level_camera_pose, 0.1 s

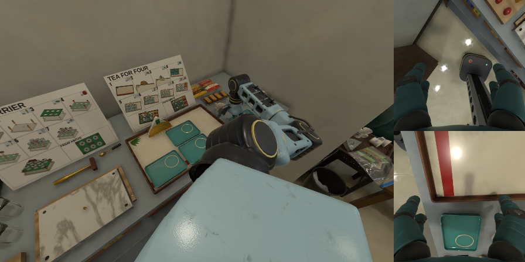R 176 539 531, 1 100 -4, -57 4 82, 112, tips 18 -74 126, 19 74 127, -19 74 126, -19 -74 127. L -403 368 -264, 0 100 0, 18 0 98, 112, tips 19 66 131, 19 -66 131, -19 -66 131, -19 66 131. Base. Head -67 49. Camera 1400, 0 75 66, 100 0 0
R544635383501600496443504582112t500500500i500500500m500500500r500500500 L399592184500600500518500598112t500500500i500500500m500500500r500500500 B500500500 E500500

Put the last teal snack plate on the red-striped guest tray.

R557636392501600499444502583112r500500499
